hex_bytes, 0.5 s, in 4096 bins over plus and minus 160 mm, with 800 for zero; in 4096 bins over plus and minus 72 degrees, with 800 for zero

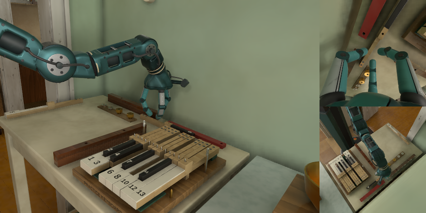R 7 309 807, 0 100 0, -68 0 -73, 29, tips 0 -24 152, 20 11 152, -20 11 152. Base. Camera 358, 2 33 94, 100 -6 0

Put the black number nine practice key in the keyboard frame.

8037DD966800800807CC8800800800800800800800800800800800800
